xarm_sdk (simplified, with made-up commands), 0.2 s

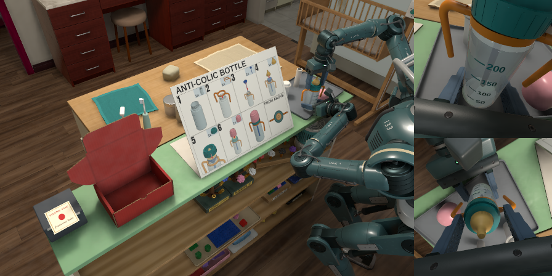R 431 -162 134, 1 0 -100, 58 81 0, 64. L 435 -166 28, 83 -41 -38, -44 -90 1, 52. Base. Camera 210 1079 928, 38 -62 -69, -85 -53 0
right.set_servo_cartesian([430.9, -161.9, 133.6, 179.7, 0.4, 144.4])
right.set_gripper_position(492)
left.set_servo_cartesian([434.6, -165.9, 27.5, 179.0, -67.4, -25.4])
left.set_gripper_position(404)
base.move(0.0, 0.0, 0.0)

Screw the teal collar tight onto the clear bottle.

right.set_servo_cartesian([431.1, -162.2, 133.1, 179.7, 0.3, 144.3])
left.set_servo_cartesian([434.7, -165.9, 27.5, 179.0, -67.4, -25.4])
left.set_gripper_position(328)
base.move(0.1, 0.2, 0.0)
